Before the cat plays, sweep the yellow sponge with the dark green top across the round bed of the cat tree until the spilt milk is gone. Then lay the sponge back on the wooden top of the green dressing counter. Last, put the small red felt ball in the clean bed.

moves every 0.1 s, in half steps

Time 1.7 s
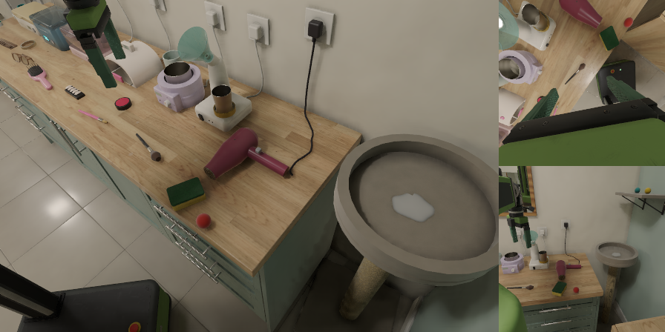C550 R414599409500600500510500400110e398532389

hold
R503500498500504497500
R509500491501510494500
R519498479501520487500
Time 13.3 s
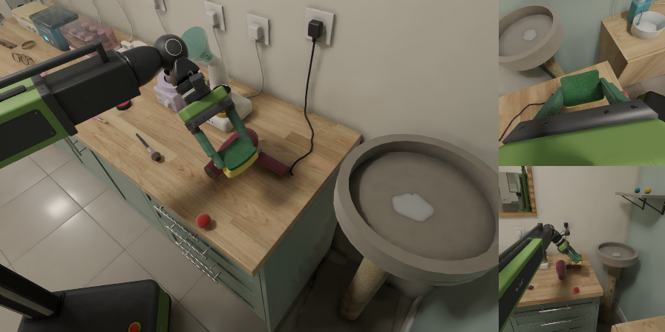C550 R485635367547575453430499429079e432584384

R634498495500464497500
R634498495500464500500
R633498496500462500500
R633498496502462499500
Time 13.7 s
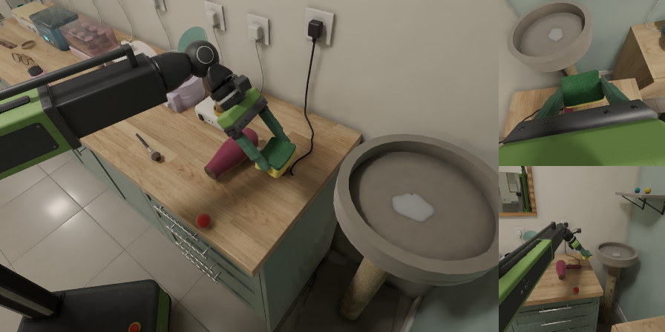C550 R509635366556575464447499415079e448585378

R633498496502462499500
R633496496500462497500
R633496496500462497500
R631496497502462499500
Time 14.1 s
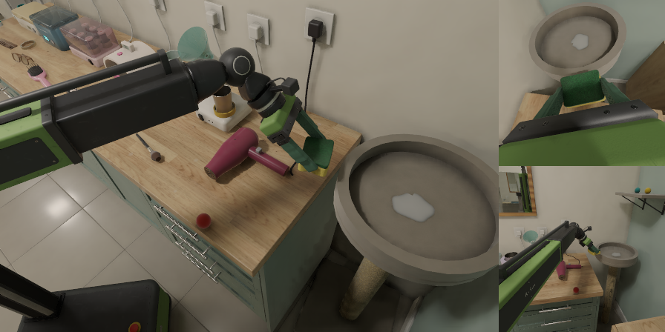C550 R529635366562574476465499406079e465585371

R631498497502464499500
R631498497502464499500
R631498497500464497500
R630498495500462497500
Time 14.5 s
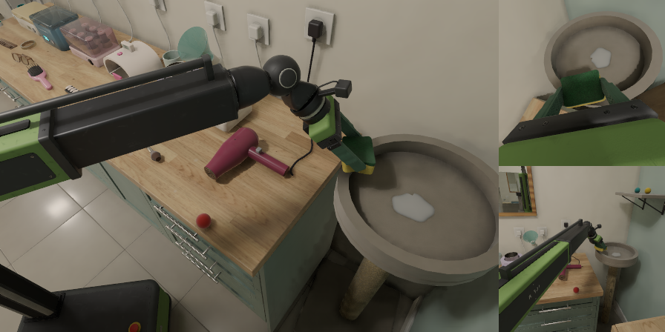C550 R555635365566575492489500401079e485584362

R628498496500462497500
R623498496500464500500
R609498498500470500500
R590498499502474499500
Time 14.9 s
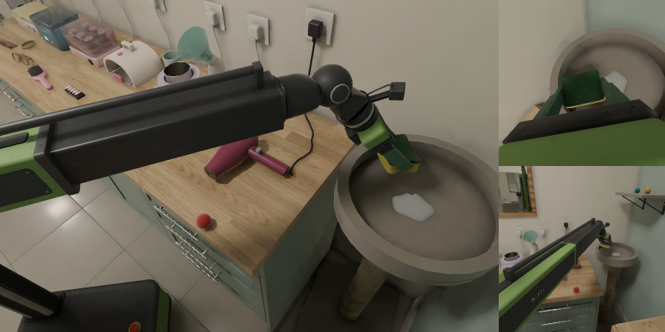C550 R576635364566575506509499400079e505585354

R565496498502482499500
R542496500502488499500
R522498499
R508498501500496500500
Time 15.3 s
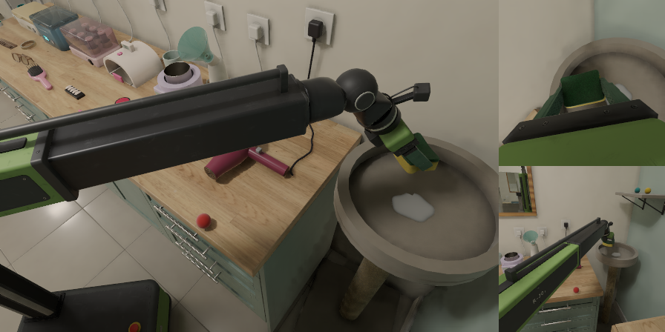C550 R583635364566574511516500401079e514585351

hold
hold
hold
R500504500
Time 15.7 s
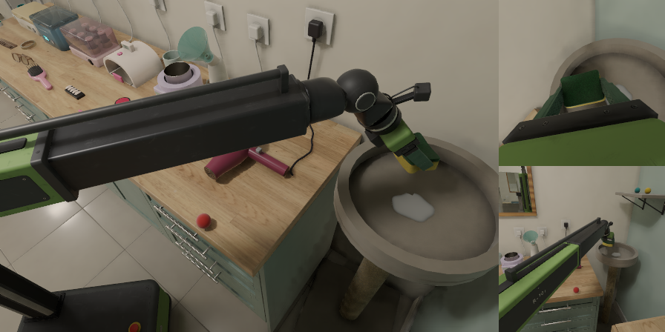C550 R583634364566574511517500401079e515585350

R500518500e500518500
R500536500e501534502
R500554500e503548500
R500560500e504554502
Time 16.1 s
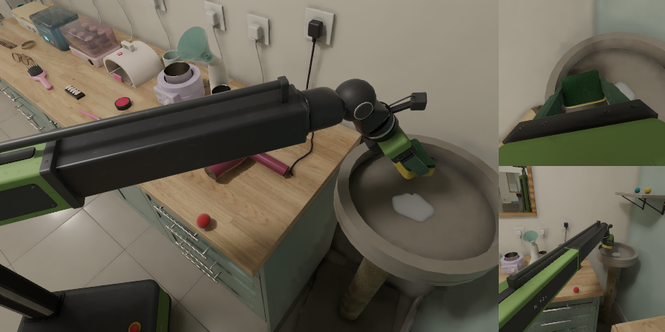C550 R583641364566575511517500401079e515590350

R500558500e503554500
R500546500e497550500
R500528500e497530500
hold
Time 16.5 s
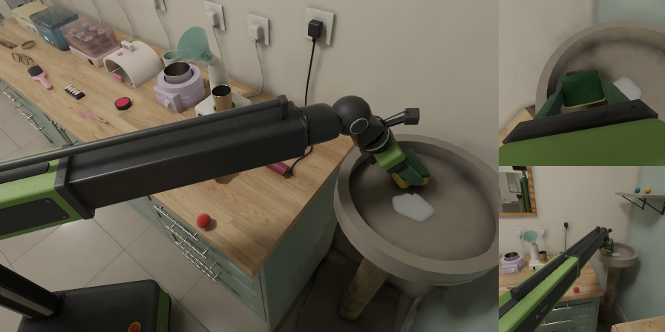C550 R583648364566574511517500401079e515598350

hold
hold
hold
R500502500
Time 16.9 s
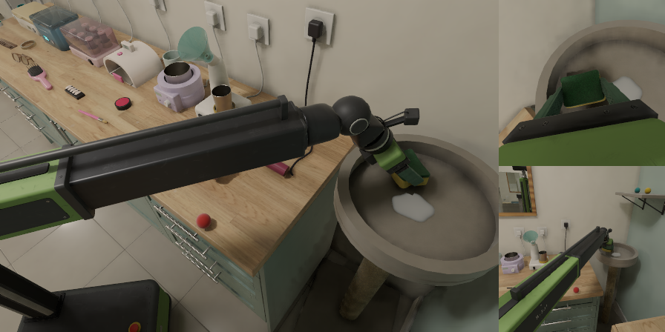C550 R583648364566574511517500401079e515598350

hold
R500506500e500506500
R500508500e500510500
R500512500e500512500
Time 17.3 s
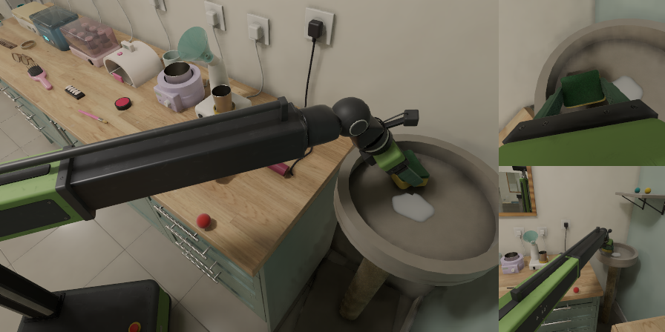C550 R583649364566574511517500401079e515599350

R500510500e500510500
R500510500e500512500
R500510500e500512500
R502512499e500512500
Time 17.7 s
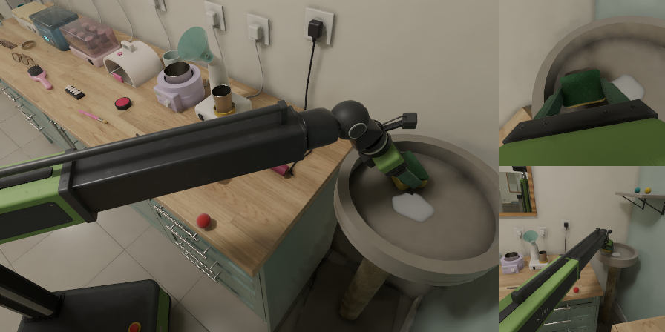C550 R583651364566574511517500401079e515601350

R502512499e500512500
R502512499e500510500
R500498500e500498500
Re500494500
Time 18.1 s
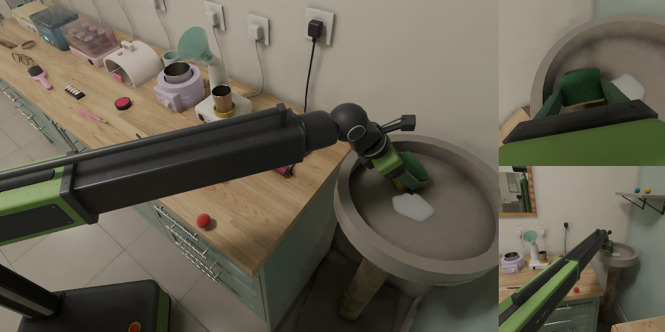C550 R583652364566574511517500401080e514603350

hold
hold
hold
R503502493
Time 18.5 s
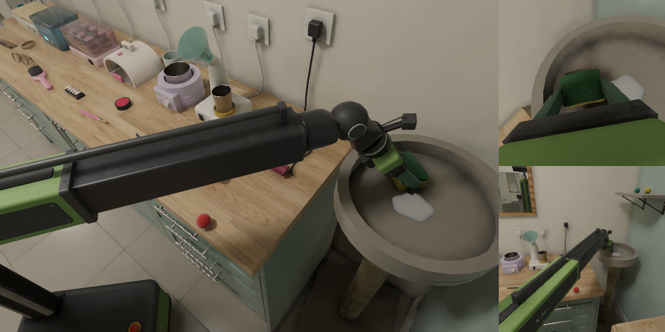C550 R583651364566574511517500401079e515602350

R504502482
R507502465
R510502449
R512500437
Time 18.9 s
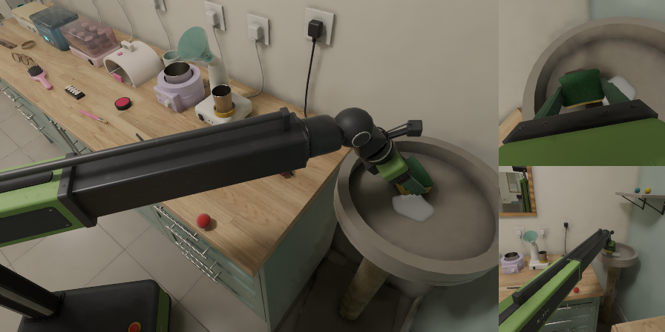C550 R584651358566574511517500401079e515602346

R512500432
R512500432
R512502432
R511502430
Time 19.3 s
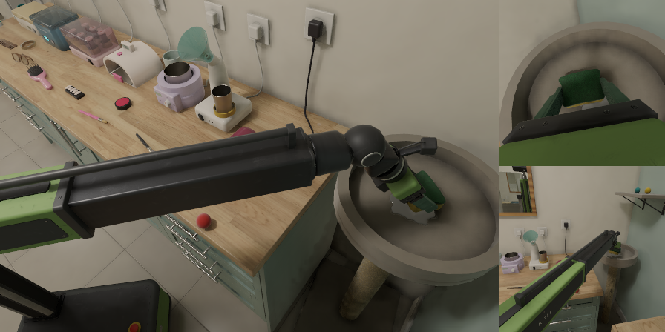C550 R586651347566574512517500401079e517602336

R511502430
R511500430
R511500430
R504500433
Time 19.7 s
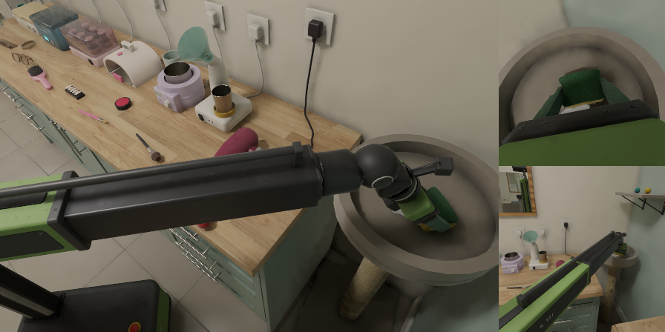C550 R588651335566574512517500401079e519602326

R492502437
R471502449
R453502465
R443500489
